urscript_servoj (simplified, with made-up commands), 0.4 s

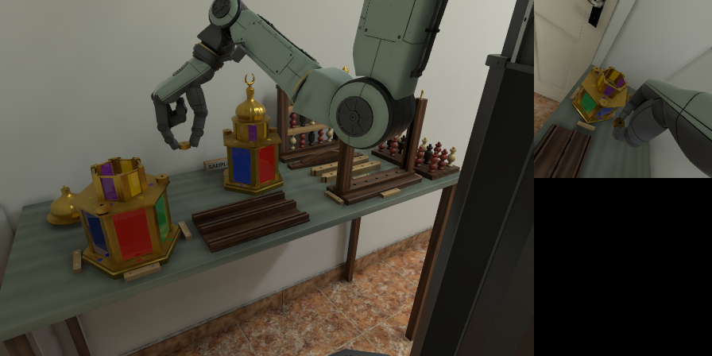R joints 36 1 117 32 -98 -52, 475 -147 201, -1 -1 -100, 90 44 -1, 9, tips 20 36 148, 21 75 150, 8 54 76, -13 51 67. Torso joints 753. Base. Camera 201 469 423, 14 -89 -43, -99 -15 -1
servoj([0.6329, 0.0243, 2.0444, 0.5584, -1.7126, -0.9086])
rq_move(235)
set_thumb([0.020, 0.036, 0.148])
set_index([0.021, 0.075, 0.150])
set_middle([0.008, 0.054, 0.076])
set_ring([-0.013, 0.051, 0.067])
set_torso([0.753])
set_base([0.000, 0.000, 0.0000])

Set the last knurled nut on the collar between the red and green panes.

servoj([0.4451, 0.3139, 1.7369, 0.6616, -1.8474, -1.1276])
rq_move(255)
set_thumb([0.021, 0.045, 0.146])
set_index([0.023, 0.066, 0.147])
set_ring([-0.013, 0.051, 0.068])
set_base([0.000, 0.000, 0.0004])
